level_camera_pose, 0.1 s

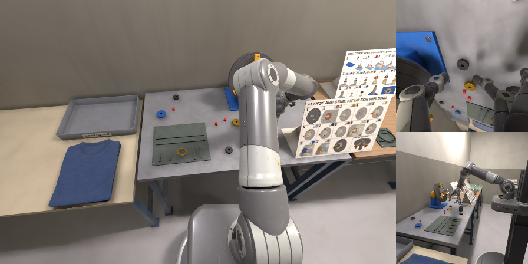R 349 750 684, -36 89 29, -3 30 -95, 53, tips 0 -42 176, 30 123 157, 0 35 178, -30 121 160. Base. Head 0 54. Camera 1694, 0 81 59, 100 0 0
R587687421464589529497530405053t500500500i500500500m500500500r500500500 B500500500 E500500

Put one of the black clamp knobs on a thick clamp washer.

R586691423463591520478512403052t500502500i500501500m500502500r500504497
